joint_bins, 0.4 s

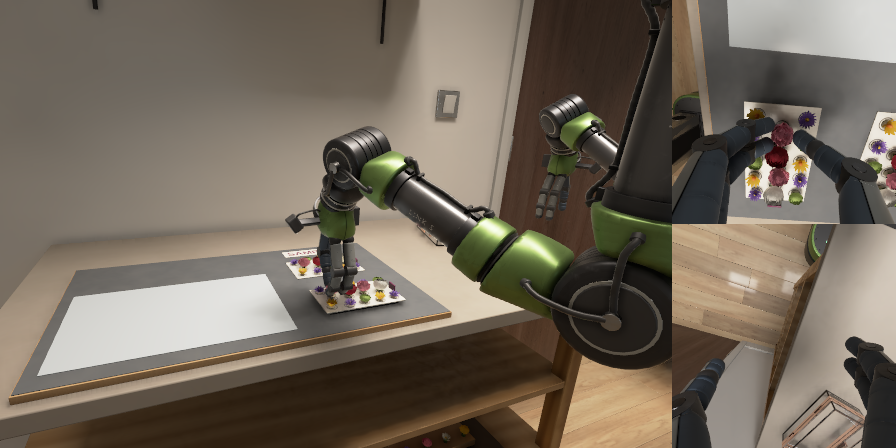R joints -5 16 106 -38 -103 -125, 559 -247 123, -1 0 -100, -42 91 0, 123, tips 0 -71 145, 12 70 146, -12 70 146. L joints 29 -5 119 17 -78 155, 441 384 52, 0 0 -100, 100 4 0, 18, tips 0 18 146, 12 -18 147, -12 -18 147. Torso joints 627. Base. Camera -140 607 337, 90 -35 -28, -35 -94 4

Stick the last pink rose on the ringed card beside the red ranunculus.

128 128 128 128 128 128 251 128 128 128 128 128 128 128 128 128 128 128 128 128 128 128 58 128 131 128 128 124 128 128 125 128 128 128 128 128
